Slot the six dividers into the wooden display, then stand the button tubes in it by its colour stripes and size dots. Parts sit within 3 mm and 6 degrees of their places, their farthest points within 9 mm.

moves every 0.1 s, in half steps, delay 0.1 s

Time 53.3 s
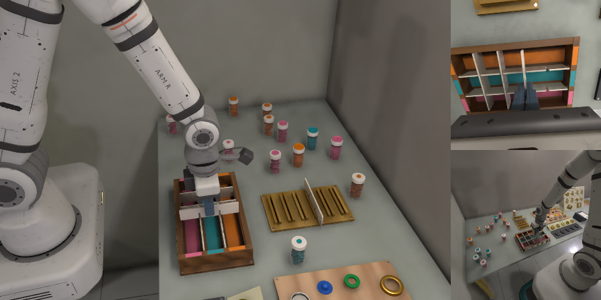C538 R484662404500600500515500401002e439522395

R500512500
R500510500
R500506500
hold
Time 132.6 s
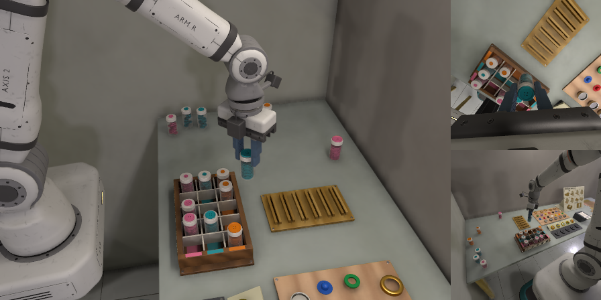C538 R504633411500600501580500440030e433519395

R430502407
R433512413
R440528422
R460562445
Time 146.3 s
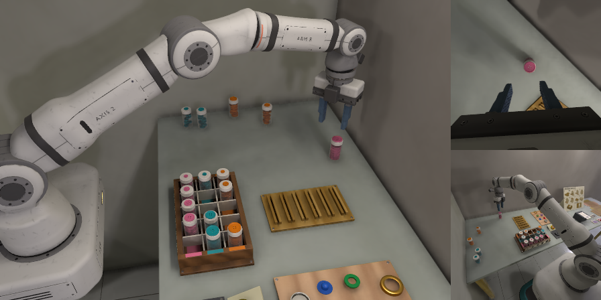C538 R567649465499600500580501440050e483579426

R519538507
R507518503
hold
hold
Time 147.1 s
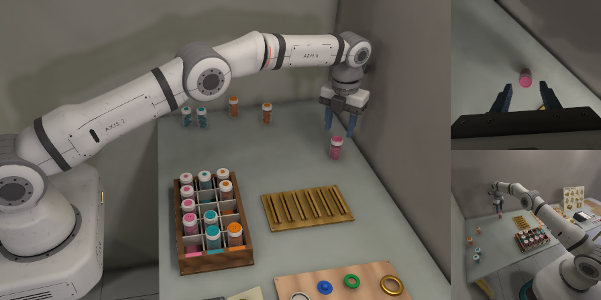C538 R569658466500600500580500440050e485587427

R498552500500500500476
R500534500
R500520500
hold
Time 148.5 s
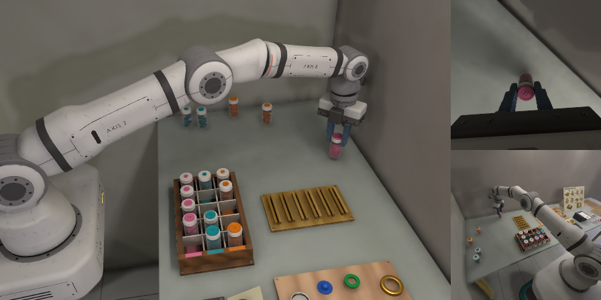C538 R569662466500600500580500440030e485587427

R463390467
R445400456
R429422442
R417442431
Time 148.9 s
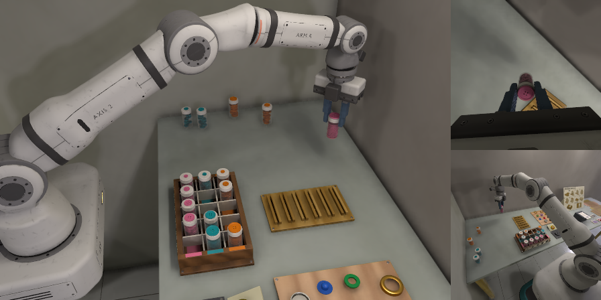C538 R562641460500600500580500440030e478565423

R410466424
R406482421
R405496419
R405500419
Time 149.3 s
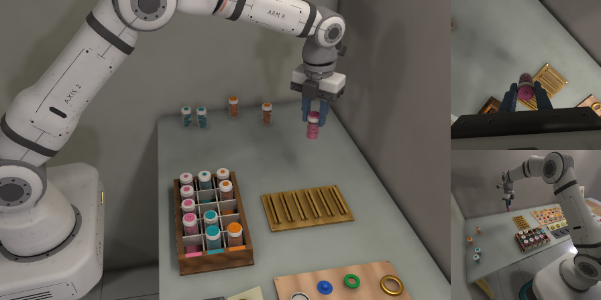C538 R545633446501600501580500440030e463542413

R405500419
R404500421
R404500421
R406500421
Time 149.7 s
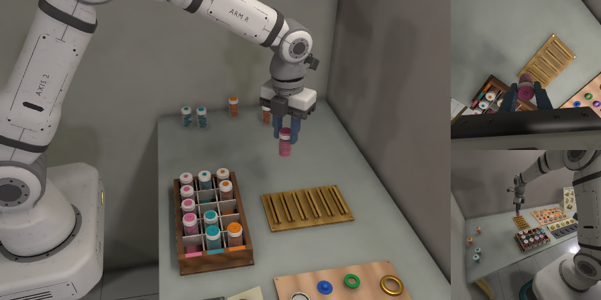C538 R526633430500600501580500440030e449528404

R405500419
R405500419
R405500419
R406500421
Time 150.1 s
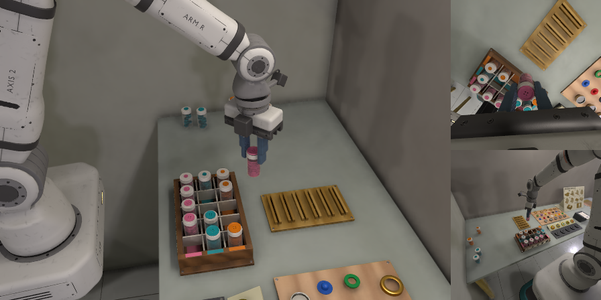C538 R507633413500600501580500440030e433519395

R406500421
R408500421
R408506421
R415520428498500500500
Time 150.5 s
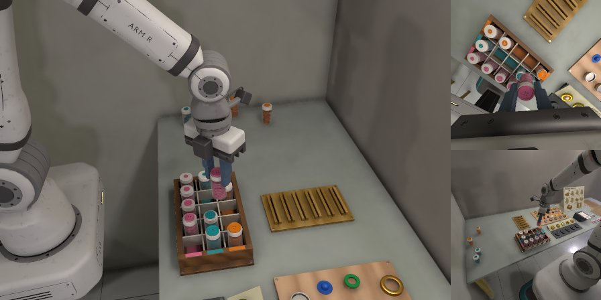C538 R486633395500600501580500440030e413513388

R440558448
R468592472
R490596489
R497572496
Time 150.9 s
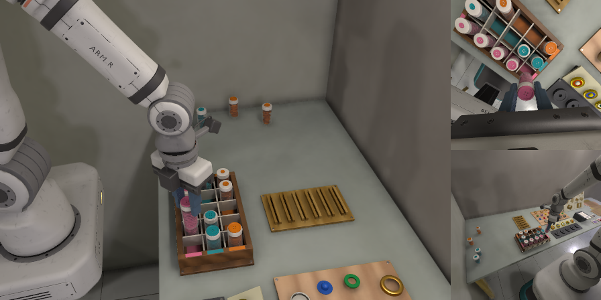C538 R476643386500600500580500440030e415514387

R500536498
R500512500
hold
hold
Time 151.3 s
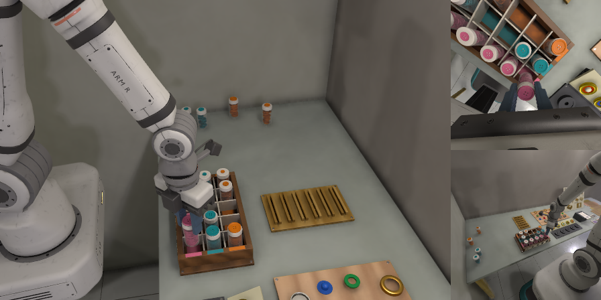C538 R475653386500600500580500440030e425516386

hold
R500520500
R500540500
R500550500
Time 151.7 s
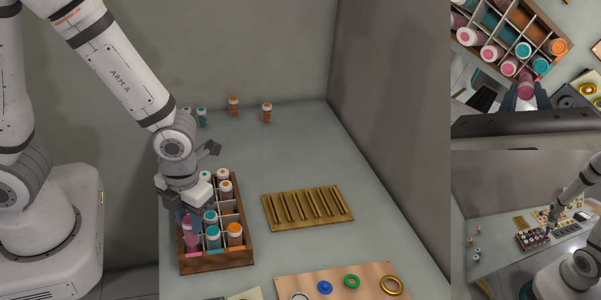C538 R475654386500600500580500440030e426516387

R500542500
R500528500
R500516500
R500508500
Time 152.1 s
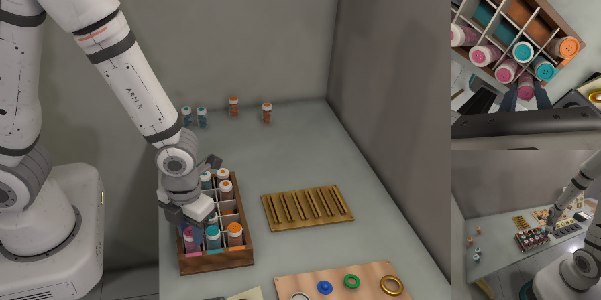C538 R475663386500600500580500440030e435520386

R500504500500500500510
R500504500500500500509
hold
hold
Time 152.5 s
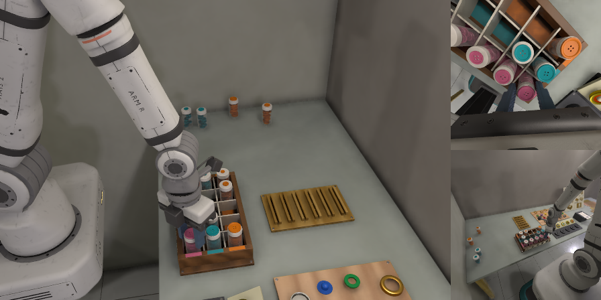C538 R475664386500600500580500440039e437520386

hold
hold
R500476500
R500448502
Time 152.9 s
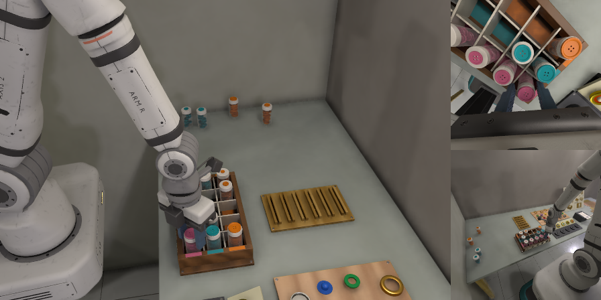C538 R475664386500600500580500440039e435520386

R499414510
R498398525500500500511
R498410557500504500500
R499438589500506500500
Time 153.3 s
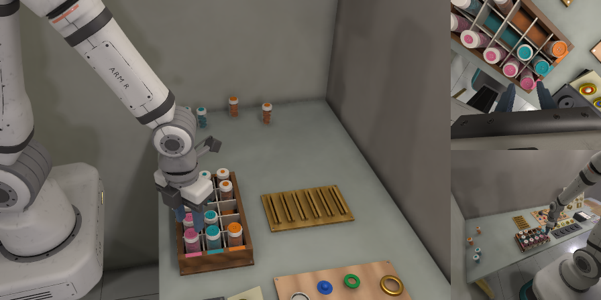C538 R475649388501600500580500440039e420515387

R500470613500508502500
R500490621502508502500
R500500625502508502500
R500502627502508500500
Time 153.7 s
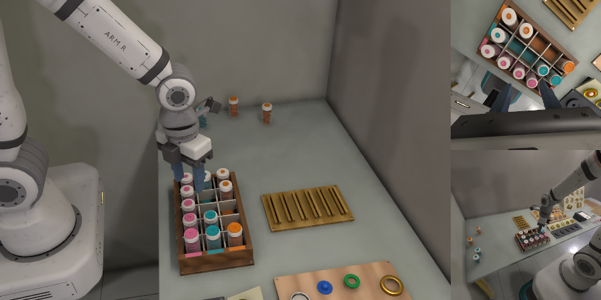C538 R475641411500600500577500436050e415514393

R500502627502508500500
R498502626502508500500
R498502626502508502500
R498502628502508502500
